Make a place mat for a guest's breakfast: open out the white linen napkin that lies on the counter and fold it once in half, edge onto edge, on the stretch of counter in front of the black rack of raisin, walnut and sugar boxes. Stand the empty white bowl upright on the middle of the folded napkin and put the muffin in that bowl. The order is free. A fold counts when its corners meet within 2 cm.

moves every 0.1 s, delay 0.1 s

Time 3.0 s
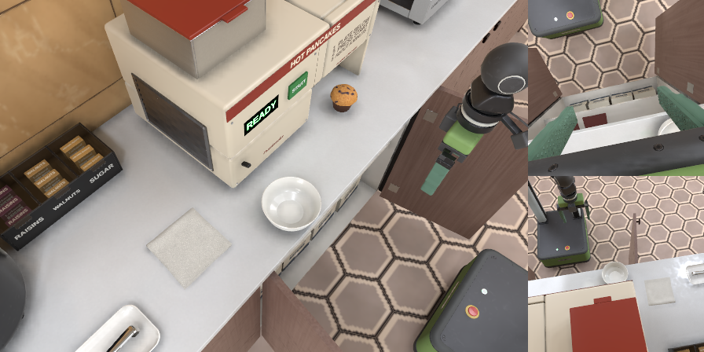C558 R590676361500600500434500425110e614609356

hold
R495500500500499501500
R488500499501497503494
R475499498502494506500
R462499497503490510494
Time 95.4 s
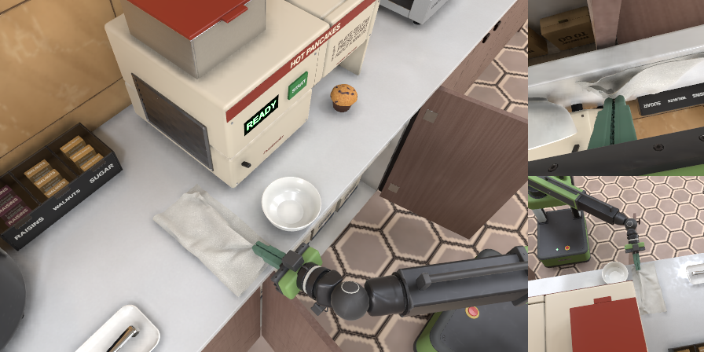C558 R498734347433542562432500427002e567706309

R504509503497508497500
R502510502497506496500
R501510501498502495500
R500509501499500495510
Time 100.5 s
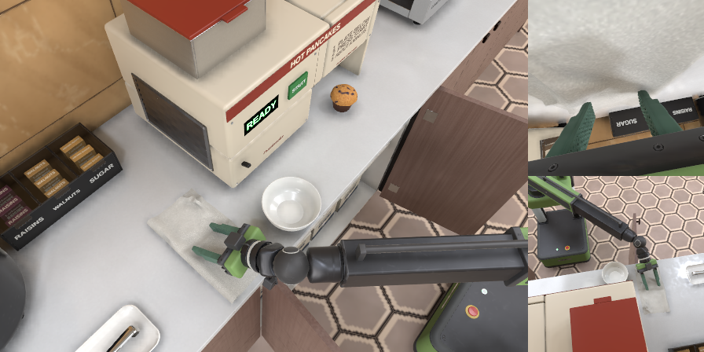C558 R465735354426549545448500415060e540702324

R500466500e502472499
R500467500e501472499
R500469500e501472500
R500469500e501472500
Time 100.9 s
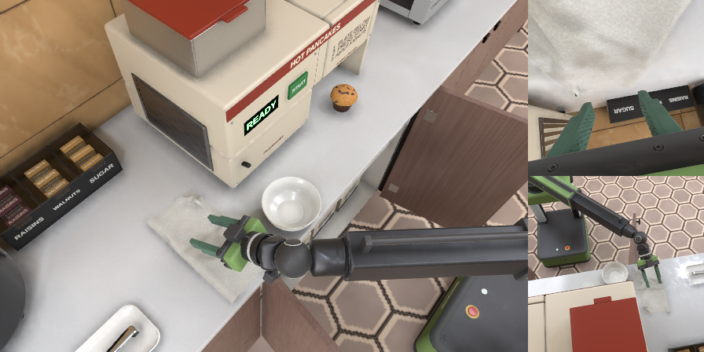C558 R465724354425548546448500415060e540692324

R500469500e500472500
R500469500e500472500
R500472500e499472501
R500478500e498475501
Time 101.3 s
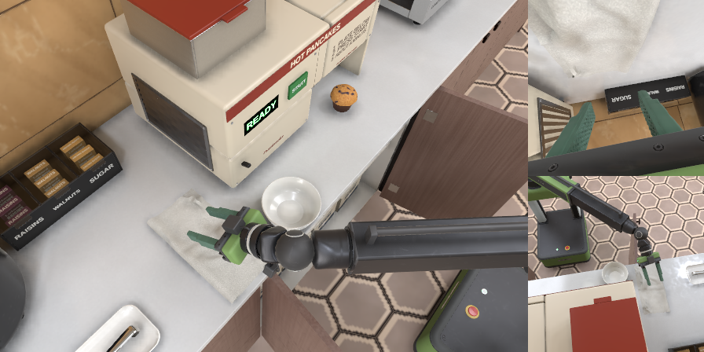C558 R465716354425548546448500415060e540685324

Re498484501
hold
hold
hold
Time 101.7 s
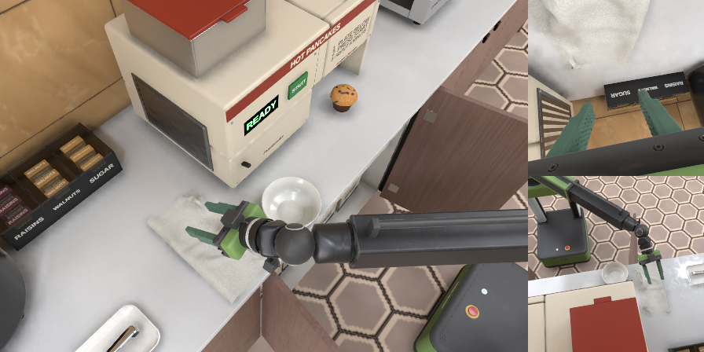C558 R465711354426549545448500415060e540678324

R508501501501498499500
R518503501502494497495
R533506502504490494500
R546509502505486492495
R555511502506483490500
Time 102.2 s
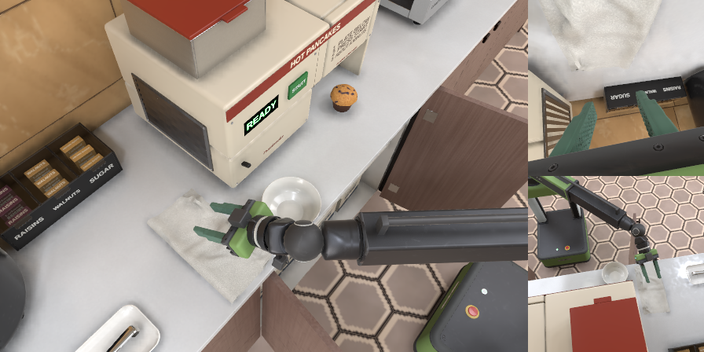C558 R472713354425551541455505411052e550678328

R559512502507481490497
R559512503508481490500
R556511503508481490497
R552511503507482491500
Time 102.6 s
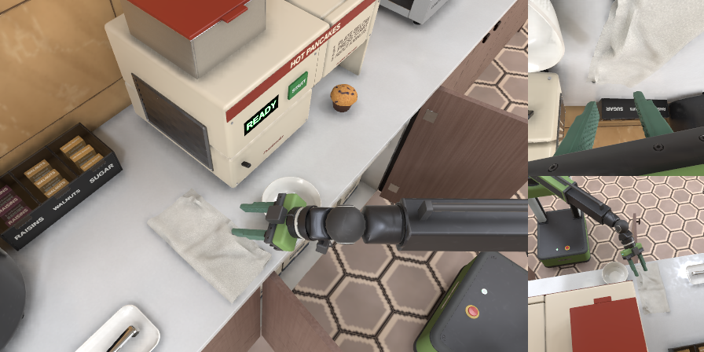C558 R490716355423556530474516405049e566678334

R549510503507483492500
R546510502507484493500
R544509502507485493496
R541508502506486494500
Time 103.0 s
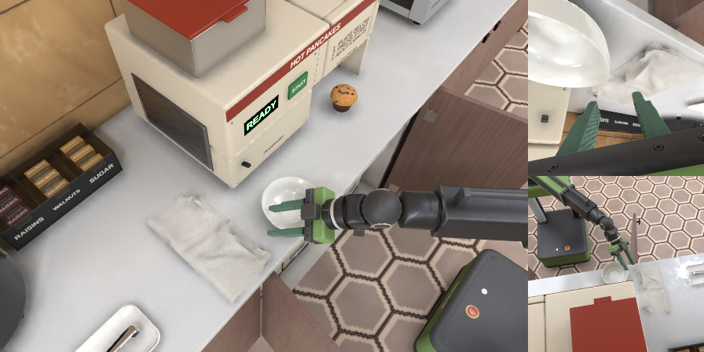C558 R509720356423562518498527404042e587678342

R538508501505487494500
R533507502505489495500
R526505501504491496500
R516503501
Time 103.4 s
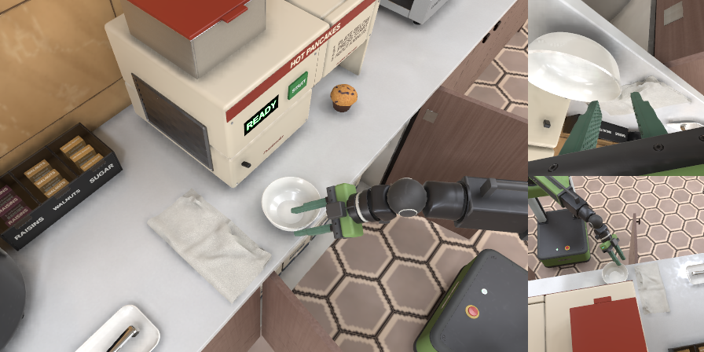C558 R521722356425565512513532406042e596678346

hold
R502501500500499499500
hold
hold
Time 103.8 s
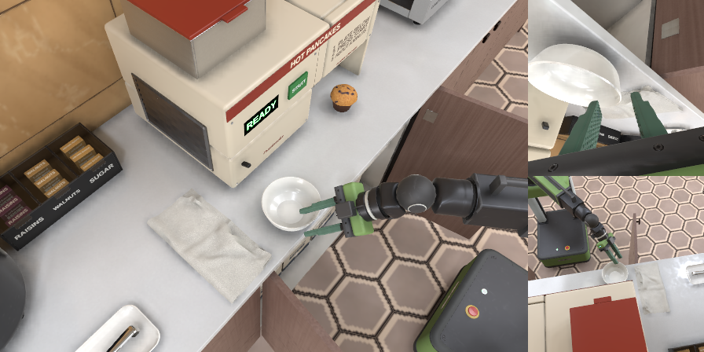C558 R525723356426566510518534408042e600678347

hold
R497507501500500495495
R494515502499500491491
R492521503498500487500
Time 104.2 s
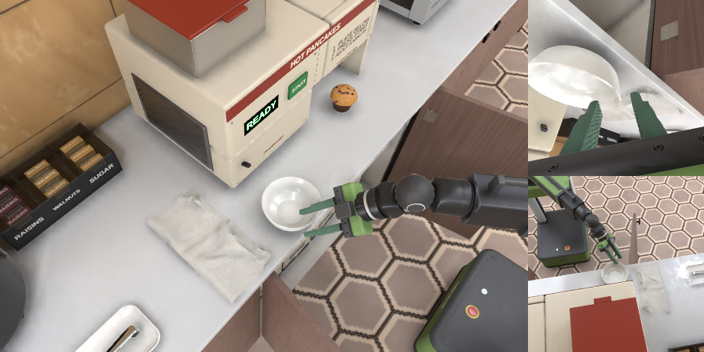C558 R524725357429570509520532408033e597678347

R491523503498500486500
R492521502498500487500
R494517502499500489500
R496511501499500492500
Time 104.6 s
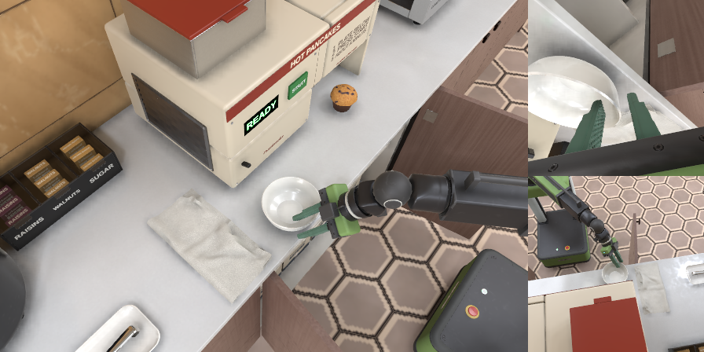C558 R522731357439579508524527407033e588678349

R498505501500500496497
hold
hold
hold
hold
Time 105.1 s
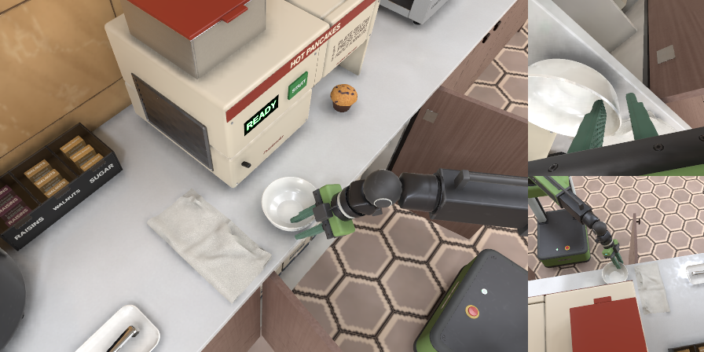C558 R521733358443582507525526407030e584678350

hold
R500501500500500500470
hold
hold
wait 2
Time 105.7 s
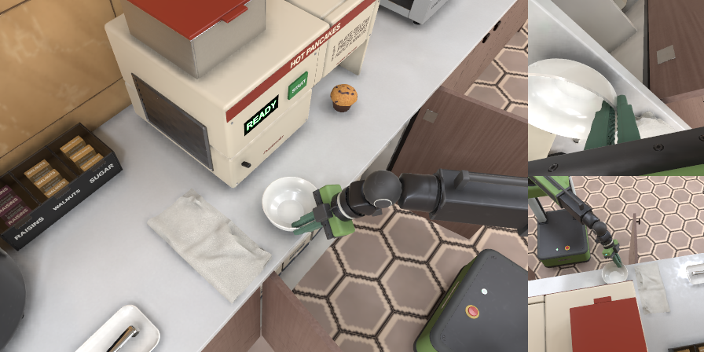C558 R521733358443582508525526407006e584678349

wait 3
R500494499500500504500
R500489497500500508500
R495485490501499510500
R489484484502499510500
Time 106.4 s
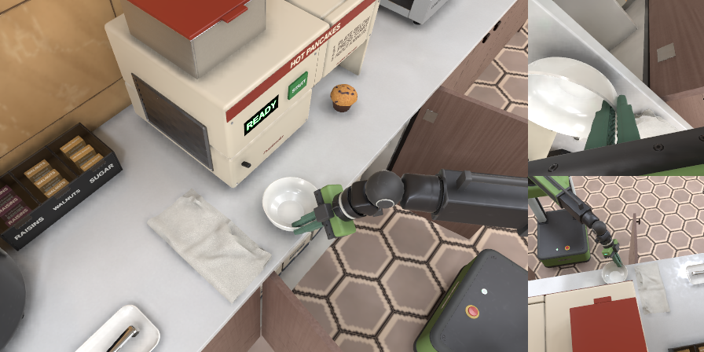C558 R521732357440580507524527407006e586678349

R481485476502498509500
R476488471501497507500
R470490464501496505500
R465493462501496504500
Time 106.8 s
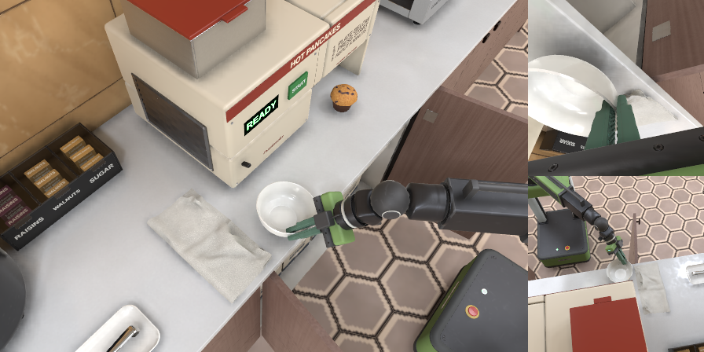C558 R516727350432573507523531408006e586678343

R456495467500496502500
R449498477500497501500
R445498489500497501500
R445499498501497501500
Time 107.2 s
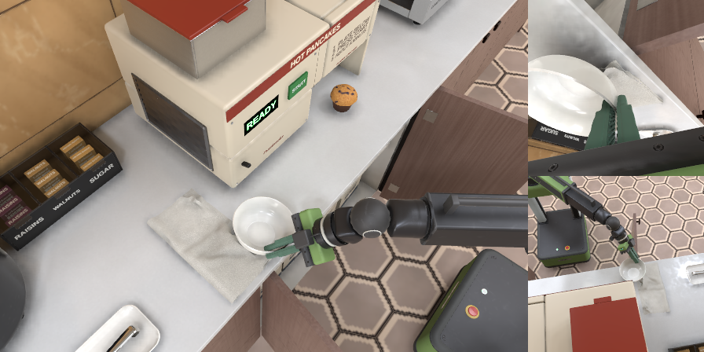C558 R501726339430571504527531409006e573678335

R448500502
R452502503500498499500
R460506502500498496500
R469510501500498493500
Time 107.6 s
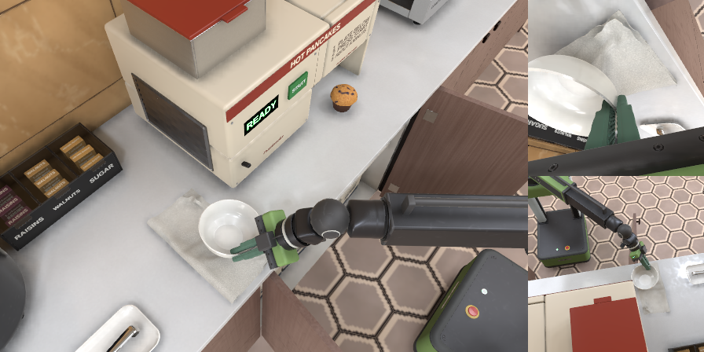C558 R483726338430572502530531410006e555678336

R479512501501499492500
R487512500501500492500
R493511500501500492500
R496509500500500494500
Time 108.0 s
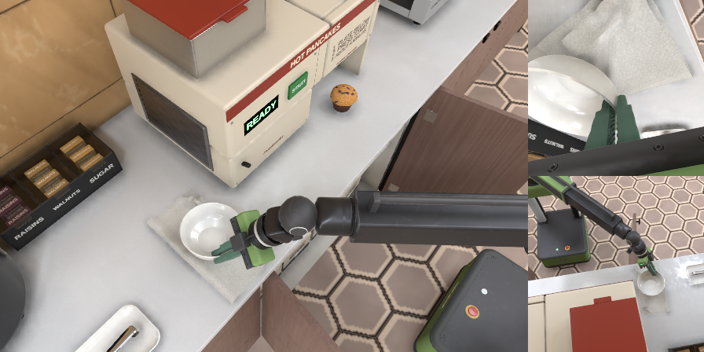C558 R474730338437578501534528410006e541678337

R498505500500500496500
hold
hold
hold
